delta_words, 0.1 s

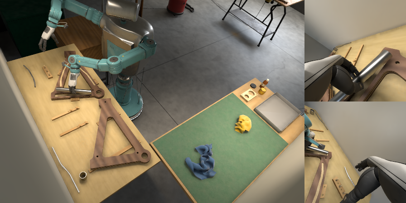R -551 1025 1172, 0 100 0, -56 0 -83, 96, tips 15 -12 123, 21 106 124, 4 106 125. L -368 1204 945, 0 100 0, -3 0 100, 23, tips 15 -27 124, 21 -64 125, 4 -65 125. Base. Camera 1275, 13 79 60, 99 -16 0

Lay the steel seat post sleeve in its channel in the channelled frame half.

R right 1 tipaway 0 L near 1 close 15t501484496i500510497m500505498 B500454542
